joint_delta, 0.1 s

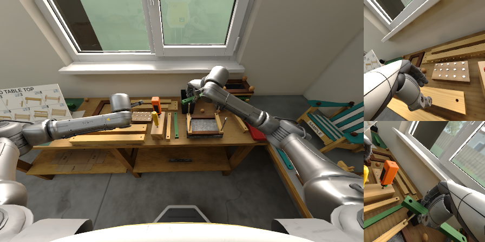R joints 50 35 -45 109 38 -72 36, 697 -57 226, 13 8 -99, 84 51 15, 19, tips 16 32 134, 25 67 135, 6 67 135, -11 67 131. L joints 49 62 -68 117 32 -90 108, 624 318 123, 0 0 -100, -77 -63 0, 35, tips 14 -25 134, 25 -76 135, 7 -76 135, -11 -77 132. Torso joints 733. Base. Head 0 49. Camera 134 1 669, 66 0 -75, 0 -100 0

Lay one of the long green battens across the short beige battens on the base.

R484473496486372435624485t501528490i498484495m499494497r500495498 L500500500500500500500499t500500500r499499500 B500500500
